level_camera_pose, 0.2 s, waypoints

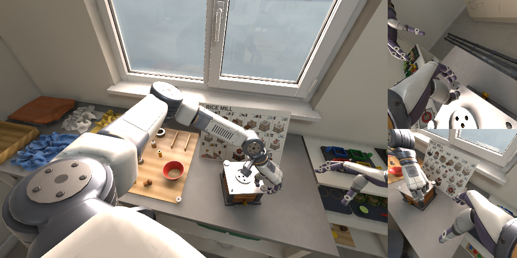R 469 530 278, -43 90 -8, -17 0 99, 96, tips 15 -12 123, 21 106 124, 4 106 125, -13 107 122, -28 104 102. L 278 623 317, 0 100 1, -88 -1 48, 30, tips 15 -24 124, 24 -69 125, 6 -69 125, -10 -40 66, -21 -39 59. Base. Camera 753, 0 69 72, 100 0 0
R617632319457590492483500599096t500500500i500500500m500500500r500500500l500500500 L570656329500600501412499548030t500500500i500500500m500500500r500500500l500500500 B500500500

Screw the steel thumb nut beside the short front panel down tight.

L569656329500600500403500525030m500501500
